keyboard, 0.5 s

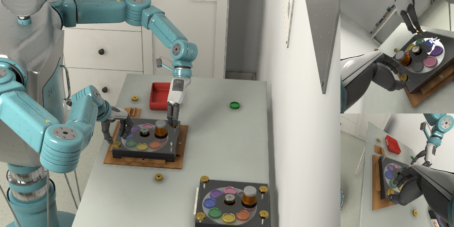R -176 1071 1423, 0 100 0, 72 0 69, 32, tips 15 24 124, 24 71 125, 7 71 125. L 8 1072 1526, 1 100 0, 16 0 99, 31, tips 15 -24 124, 24 -70 125, 7 -70 125. Base. Camera 1150, 0 57 82, 100 1 0

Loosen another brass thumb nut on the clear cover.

R> f17 x5 thumb 0 1 0 index 0 -1 0 middle 0 -1 1 L> f16 x8 thumb 0 2 0 index 0 0 1 middle 0 1 1
